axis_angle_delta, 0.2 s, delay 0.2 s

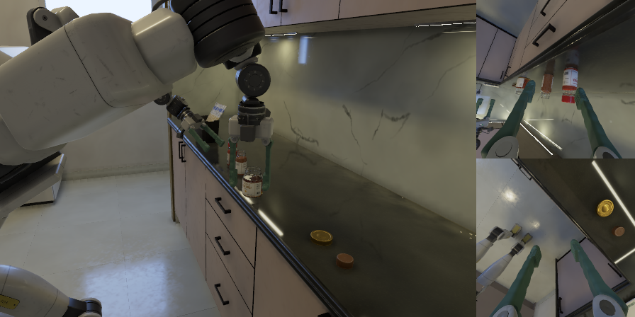R 575 -172 165, 1 0 -100, 81 -58 1, 66. L 667 426 89, 47 -67 -57, 82 58 0, 88. Camera 263 -875 477, 35 88 -31, 93 -36 3

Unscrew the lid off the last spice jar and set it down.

right position: -6.4 6.2 2.5; rotation: 0.02 0.03 -1.00 26.4
left position: 4.3 2.4 -1.1; rotation: -0.01 0.03 -1.00 12.0
